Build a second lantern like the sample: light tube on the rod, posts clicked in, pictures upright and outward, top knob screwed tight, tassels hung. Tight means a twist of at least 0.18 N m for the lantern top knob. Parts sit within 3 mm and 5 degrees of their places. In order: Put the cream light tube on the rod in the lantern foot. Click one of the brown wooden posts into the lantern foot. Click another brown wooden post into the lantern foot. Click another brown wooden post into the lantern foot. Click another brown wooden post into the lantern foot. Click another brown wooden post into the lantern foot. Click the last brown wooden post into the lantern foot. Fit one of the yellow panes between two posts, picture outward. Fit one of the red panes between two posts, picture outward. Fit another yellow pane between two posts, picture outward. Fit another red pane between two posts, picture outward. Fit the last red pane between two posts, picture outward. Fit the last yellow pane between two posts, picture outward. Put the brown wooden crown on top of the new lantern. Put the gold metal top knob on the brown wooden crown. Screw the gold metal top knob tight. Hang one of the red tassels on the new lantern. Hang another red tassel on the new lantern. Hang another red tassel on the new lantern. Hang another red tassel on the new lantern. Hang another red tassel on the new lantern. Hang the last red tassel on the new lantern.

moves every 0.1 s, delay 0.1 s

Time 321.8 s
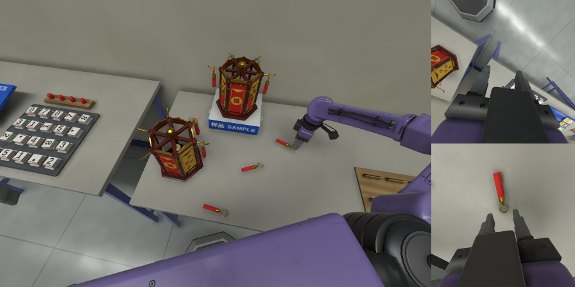C557 R590669356500600500550500586042e622574289 L382603275500600500403500476056e372572195 E486557

R501511501
R501522501
R502529501e492508511
R501526501
R500517501
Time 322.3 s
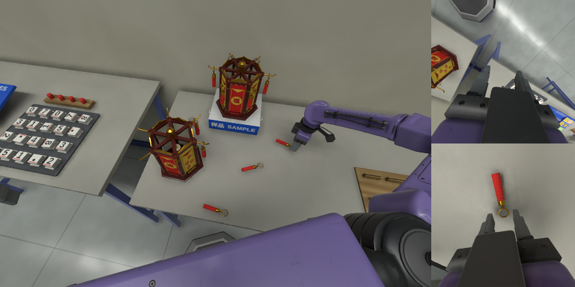C557 R590677357500600500550500586042e619576293 L382602275500600500403500476056e372572195 E486557

R500507500500500500460
R500501499500500500460
R500499500500500500462
hold
R499498500
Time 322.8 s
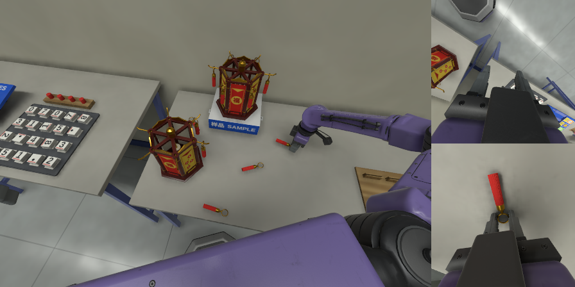C557 R590679357500600500550500586026e618576294 L382602275500600500403500476056e372572195 E486557

R497491499500499500500
R493482497500496500500
R482476493500489500500
R470473489500481500500
R458469485500474500500
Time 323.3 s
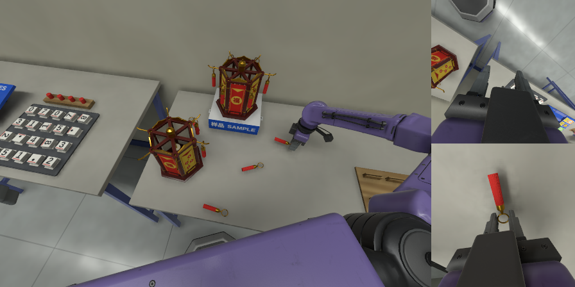C557 R586673355500600500542500591026e620574292 L382602275500600500403500476056e372572195 E486557

R450466482500469500500
R445465480499467500500
R444466479499466500500e495494509
R444468478499467500500e492492512
R443470477500467501500
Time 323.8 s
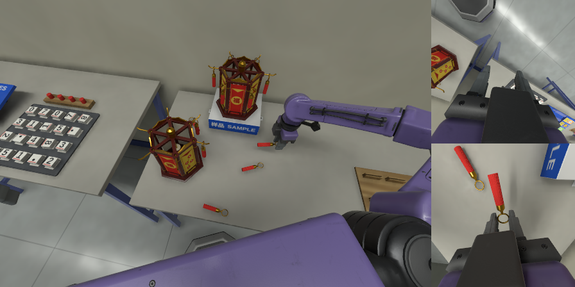C557 R562657346501600500493500600026e619572293 L382603275500600500403500476056e372573195 E486557

R443471477500466501500
R442471477500466500500
R442472477499467500500
R441474476499467500500e468485528
R441475475499467500500e465485527
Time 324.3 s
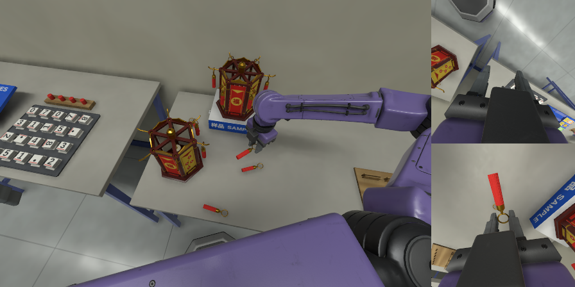C557 R535645336500600500442500581026e610566303 L382604275500600500403500476056e373572195 E486557

R441477474500466501500e460486526
R440478474500466501500e456486525
R439479474500467501500e450488524
R438480474500467500500e446490522
R438481473500467500500e444492518
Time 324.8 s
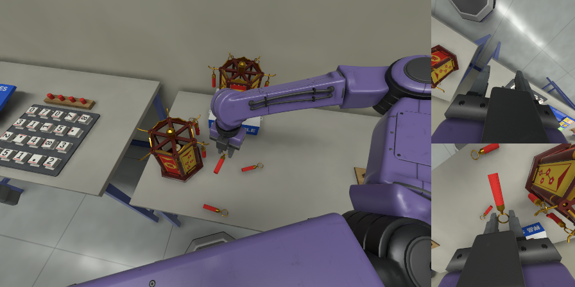C557 R507633323501600500408500538026e590558315 L382603275500600500403500476056e372572195 E486557

R437483472499467501500e442495514
R438484473499467501500e441498510
R444487475499470501500e446500506
R452490479500475501500e453502502
R466498485500483501500
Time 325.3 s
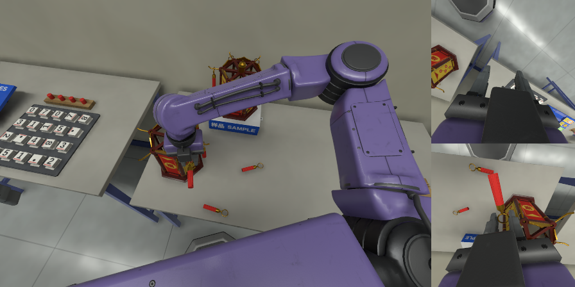C557 R479626311501600500401501487026e563556322 L382603275500600500403500476056e373572195 E486557

R479504492500489501500
R491506497
hold
hold
hold
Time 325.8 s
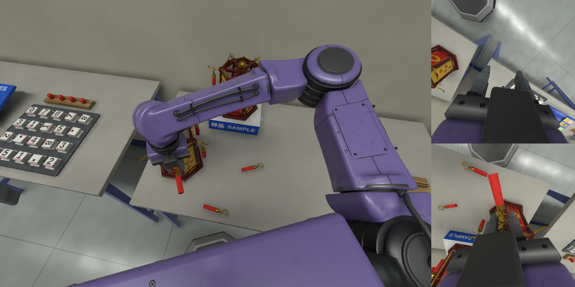C557 R471627307500600500404500473026e552557322 L382603275500600500403500476056e372572195 E486557

hold
R500505500500500500507
R500511501
R500514502
R500513503
R500511502
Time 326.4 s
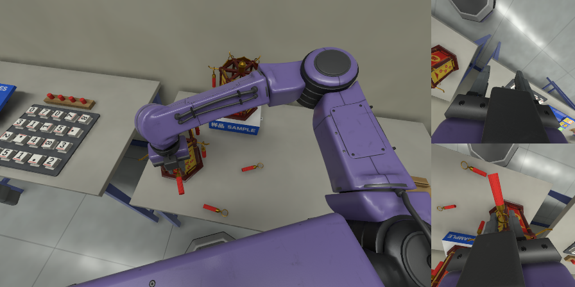C557 R471631308500600500404500473026e552560322 L382603275500600500403500476056e373572195 E486557

R500510502
R500509501
R500508501e501509502
R499507502e499507501
R499506504500500500507e500506501
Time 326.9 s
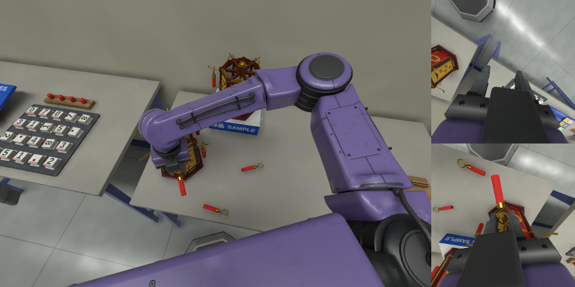C557 R471635308500600500404500473026e552562323 L382603275500600500403500476056e373572195 E486557

R499505505
R499503505
hold
hold
R500499501
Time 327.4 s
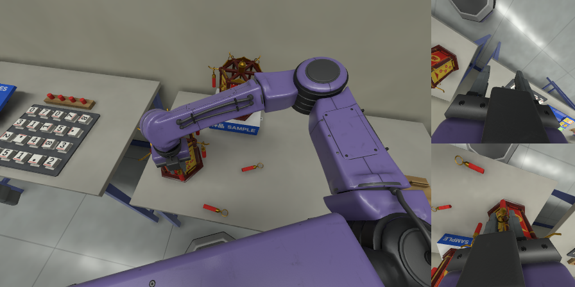C557 R470637310500600500404500473026e551564323 L382603275500600500403500476056e373572195 E486557

R500496501
R499496504
R498497507
R498500506
hold
